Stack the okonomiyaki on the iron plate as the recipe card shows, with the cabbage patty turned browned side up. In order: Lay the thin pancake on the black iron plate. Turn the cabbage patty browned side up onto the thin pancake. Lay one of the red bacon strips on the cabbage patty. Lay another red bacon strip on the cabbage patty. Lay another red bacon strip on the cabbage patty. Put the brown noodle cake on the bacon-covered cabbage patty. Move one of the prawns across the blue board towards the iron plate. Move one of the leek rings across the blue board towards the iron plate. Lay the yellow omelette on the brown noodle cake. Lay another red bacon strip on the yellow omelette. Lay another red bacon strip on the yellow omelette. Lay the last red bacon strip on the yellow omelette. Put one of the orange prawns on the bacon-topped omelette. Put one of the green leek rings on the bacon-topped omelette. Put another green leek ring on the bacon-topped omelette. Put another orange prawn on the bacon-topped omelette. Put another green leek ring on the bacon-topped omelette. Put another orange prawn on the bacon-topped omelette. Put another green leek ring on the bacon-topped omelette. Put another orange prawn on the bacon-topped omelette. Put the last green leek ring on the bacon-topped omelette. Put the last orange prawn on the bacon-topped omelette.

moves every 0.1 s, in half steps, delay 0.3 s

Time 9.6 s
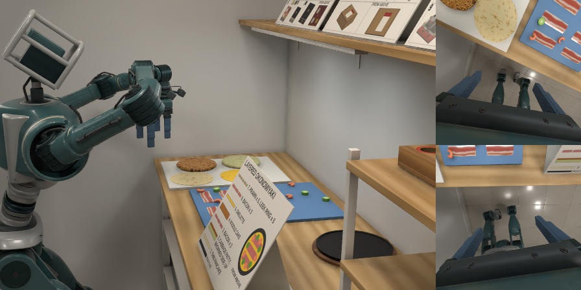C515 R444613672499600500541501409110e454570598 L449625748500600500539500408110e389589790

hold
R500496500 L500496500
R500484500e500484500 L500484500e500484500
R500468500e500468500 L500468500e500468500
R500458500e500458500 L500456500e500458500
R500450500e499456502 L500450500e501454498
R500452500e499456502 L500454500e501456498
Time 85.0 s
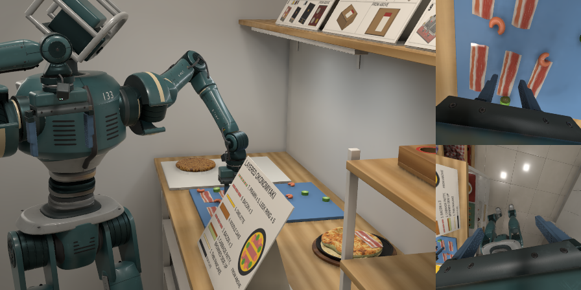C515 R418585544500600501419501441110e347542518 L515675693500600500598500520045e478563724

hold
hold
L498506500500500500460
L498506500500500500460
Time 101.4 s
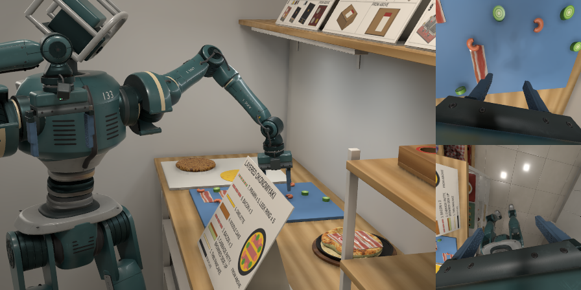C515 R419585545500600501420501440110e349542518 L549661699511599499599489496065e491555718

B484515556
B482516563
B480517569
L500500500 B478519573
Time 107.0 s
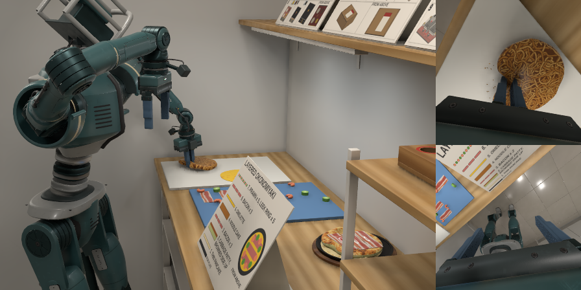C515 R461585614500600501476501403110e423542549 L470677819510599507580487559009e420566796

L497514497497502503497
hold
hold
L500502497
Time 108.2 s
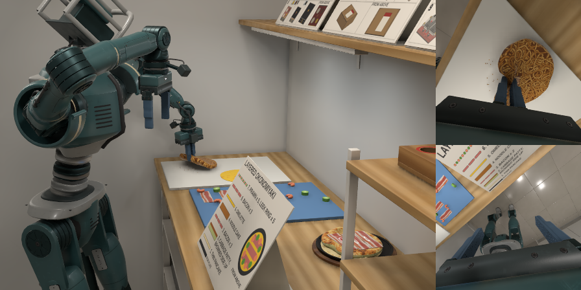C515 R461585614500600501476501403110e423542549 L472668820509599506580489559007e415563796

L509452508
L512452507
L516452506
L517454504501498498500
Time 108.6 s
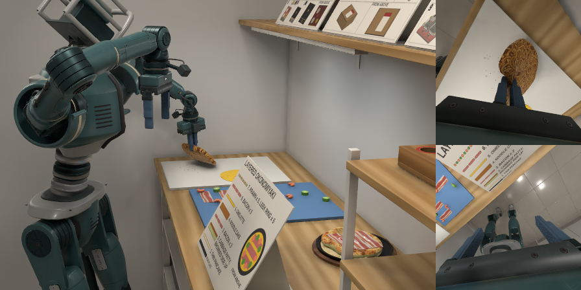C515 R461585614500600501476501403110e423542549 L474657821509599506580489559007e412560795

L520456504
L524456502501500498500
L527456502503500497500
L526456503503500497500e500500500
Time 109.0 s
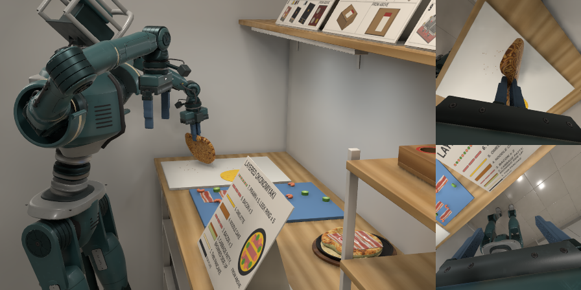C515 R461585614500600501476501403110e423542549 L478647822509599507580488559007e411558794

L524458502e502504501
L523464501501500498500
L519470503
L510482501501500498500
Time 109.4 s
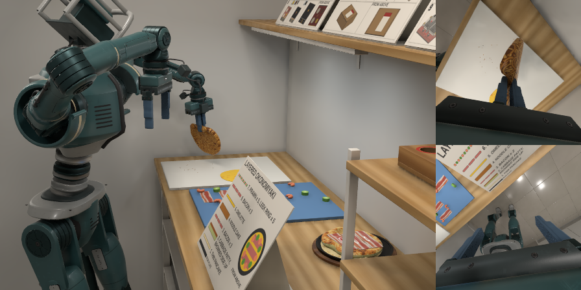C515 R461585614500600501476501403110e423542549 L484637823511599508580486559007e411557794

hold
L500500500
hold
hold
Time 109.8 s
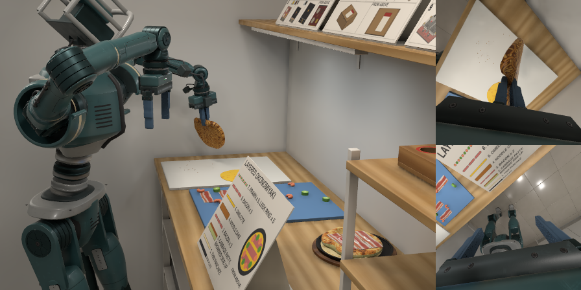C515 R461585614500600501476501403110e423542549 L486633823512599509579485559007e412557794

hold
hold
hold
hold
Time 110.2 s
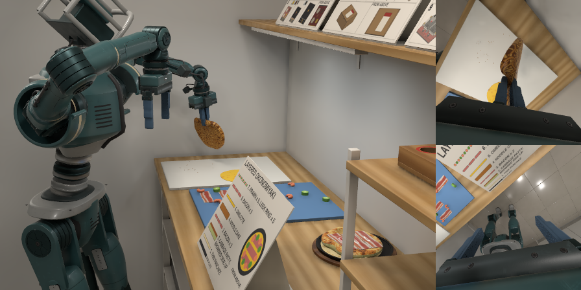C515 R461585614500600501476501403110e423542549 L486633823512599509579485559007e412557794

hold
hold
hold
hold
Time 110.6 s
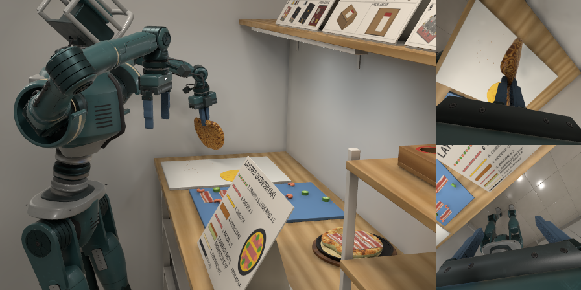C515 R461585614500600501476501403110e423542549 L486633823512599509579485559007e412557794

hold
hold
hold
hold
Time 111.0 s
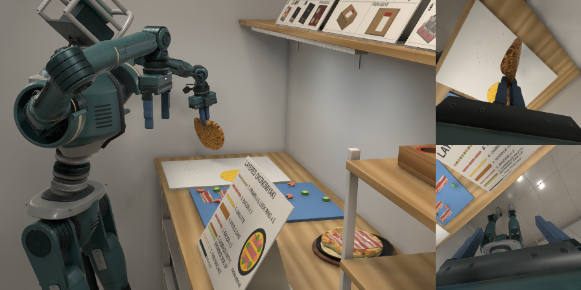C515 R461585614500600501476501403110e423542549 L486633823512599509579485559007e412557794

hold
hold
hold
hold
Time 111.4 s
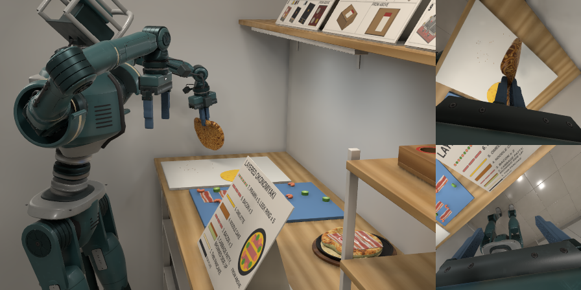C515 R461585614500600501476501403110e423542549 L486633823512599509579485559007e412557794

hold
hold
hold
hold
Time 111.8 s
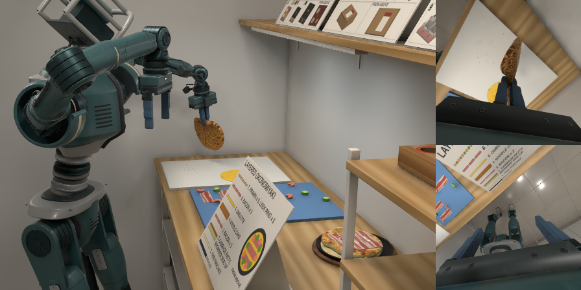C515 R461585614500600501476501403110e423542549 L486633823512599509579485559007e412557794

hold
B501499497
B503497489
B506494477
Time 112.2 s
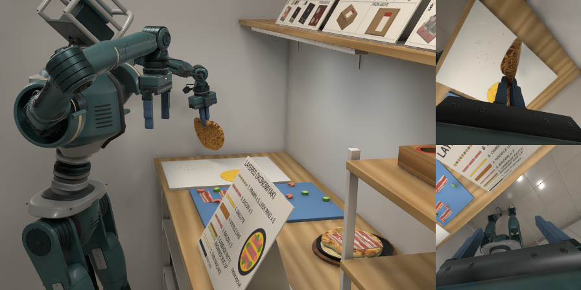C515 R461585614500600501476501403110e423542549 L486633823512599509579485559007e412557794

B509491464
B511487453
B514485444
B516483437
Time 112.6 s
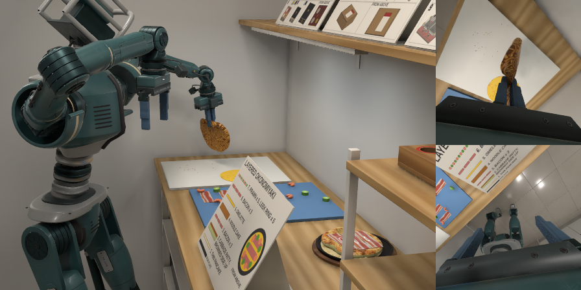C515 R459585607500600501470500405110e417542544 L498633814513599508583485554007e422557789

B517482431
B517480427
B517479425
B518480426
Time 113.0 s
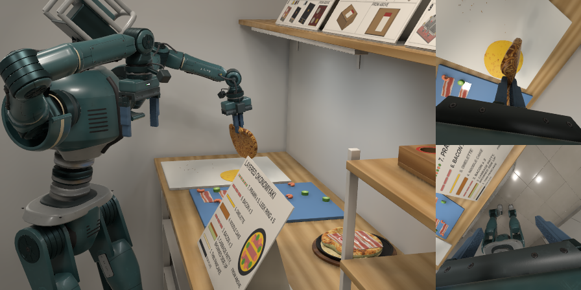C515 R451585586500600501452501412110e397542532 L528633781514599505592485537007e449557772

B517481428
B516482432
B515483438
B513485446
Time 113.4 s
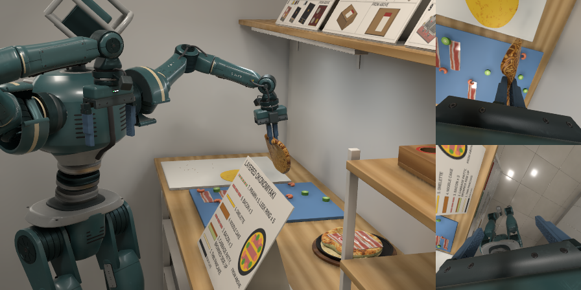C515 R435585563500600501433501425110e371542524 L556633736515599502598485515007e476557745

B511488455
B508492466
B505495478
B502498490
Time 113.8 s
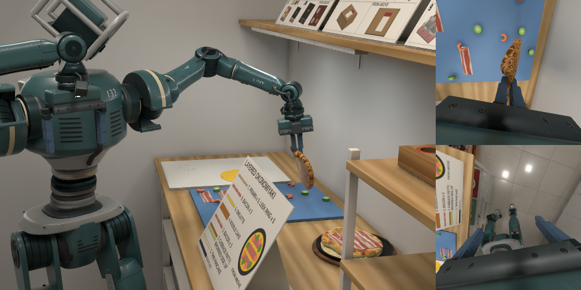C515 R421585549500600501422501438110e351542521 L569633699515599500599485498007e492557722

hold
hold
hold
hold
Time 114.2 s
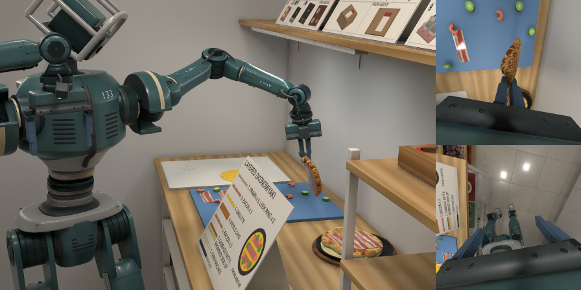C515 R417585546500600501419501441110e346542521 L571633690515599499599485494007e496557716

hold
hold
hold
hold
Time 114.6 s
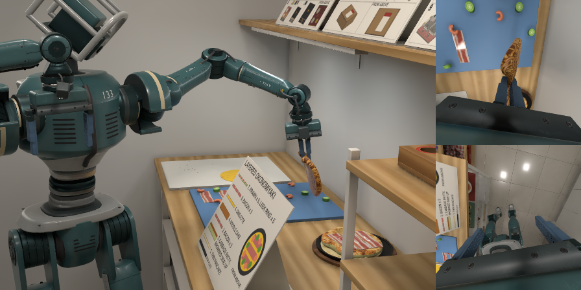C515 R417585547500600501419501441110e346542521 L571633690515599499599485494007e496557716

L508500478500500498500
L518500456
L526502438500500496500
L530502432500500494500
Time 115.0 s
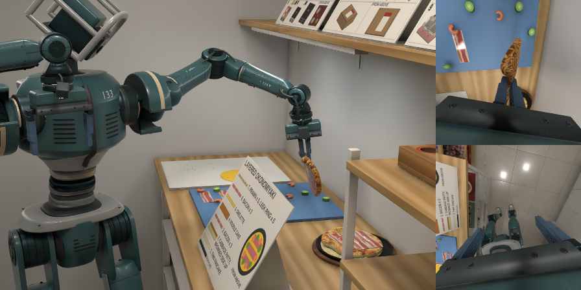C515 R417585547500600501419501441110e346542521 L572633689515599499599485494007e496558715

L528502426
L530500426500500496500
L530502428500500494500
L530502428500500494500
